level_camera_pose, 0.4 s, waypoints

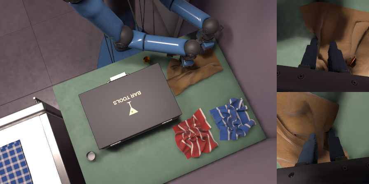R 238 1305 466, -2 100 7, -18 -7 98, 25. L 340 1304 539, 4 100 -9, 39 -9 -92, 25. Base. Camera 1339, 0 97 22, 100 0 0
R560826366498600507482493598025 L585826385504600491539491408025 B500500500

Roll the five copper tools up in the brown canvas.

R557817358502600499497501600028 L587816381505599489539489408028
